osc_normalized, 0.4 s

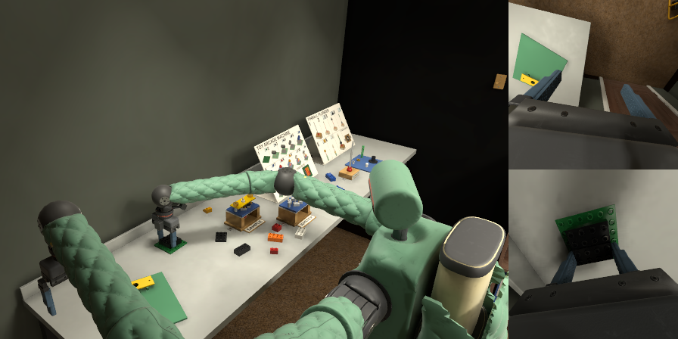R 914 162 28, 0 0 -100, -100 -7 0, 62. L 562 696 318, 0 0 -100, 0 100 0, 110. Base. Camera -234 1013 1009, 57 -70 -43, -77 -64 2

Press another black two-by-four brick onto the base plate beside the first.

[-0.002, -0.002, -0.084, 0.000, 0.000, 0.000, 0.10, -0.004, -0.001, 0.002, 0.000, 0.000, 0.000, -1.00, 0.000, 0.000, 0.000]
